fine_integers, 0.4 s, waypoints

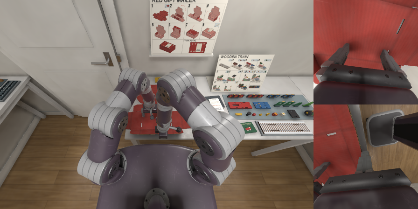R 254 -38 59, -2 -1 -100, -100 0 2, 0. L 425 46 15, 1 0 -100, 0 100 0, 94. Base. Head 0 57. Camera 7 0 811, 54 0 -84, 0 -100 0
25449,-3766,5941,22118,-22007,-15,0,42473,4558,1477,-53,31360,-5,9372,0,0,0,-5,10002

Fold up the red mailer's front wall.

30449,-3769,7941,22019,-22261,13,0,42159,4595,277,1,31427,-11,9400,25,77,-4,22,9900
